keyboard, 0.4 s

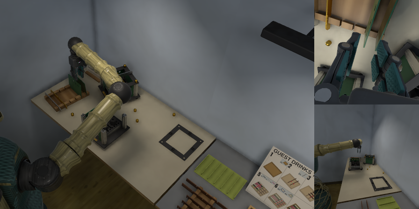R -400 1363 1532, -4 100 -4, 73 6 68, 32. Base. Camera 2332, 6 72 69, 100 -8 0

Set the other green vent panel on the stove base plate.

> a21 f21 w22 x13
